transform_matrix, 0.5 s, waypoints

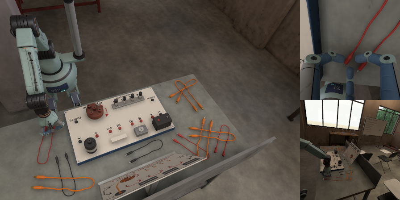R 474 -53 23, 0 -1 -100, -34 -94 0, 29, tips 0 -22 133, 19 11 133, -20 11 133. Base. Camera 1153 115 1047, -52 32 -79, 40 91 10
matrix: 0.941 -0.338 0.004 0.474 -0.338 -0.941 -0.006 -0.053 0.006 0.004 -1.000 0.023; gripper: 0.029; thumb: 0.000 -0.022 0.133; index: 0.019 0.011 0.133; middle: -0.020 0.011 0.133
base: 0.000 0.000 0.000

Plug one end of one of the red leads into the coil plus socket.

matrix: 0.943 -0.332 0.004 0.473 -0.332 -0.943 -0.006 -0.057 0.006 0.004 -1.000 0.000; gripper: 0.020; thumb: 0.000 -0.017 0.133; index: 0.015 0.009 0.133; middle: -0.015 0.009 0.133
